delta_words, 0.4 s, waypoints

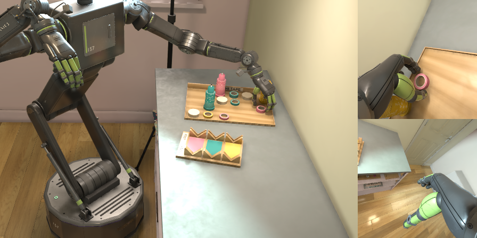R -307 668 1199, 0 100 0, 75 0 -66, 96, tips 15 -12 123, 21 106 124, 4 106 125, -13 107 122, -28 104 102. L 431 1048 1688, 1 100 -1, -76 1 65, 52, tips 15 -13 125, 24 -80 125, 7 -80 125, -10 -40 66, -21 -39 59. Base. Camera 1081, 3 56 83, 100 -5 0

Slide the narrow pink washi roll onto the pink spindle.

R right 0 L down 11 tipaway 0 close 16t500492500i500508500m500508500r500500500l500501500
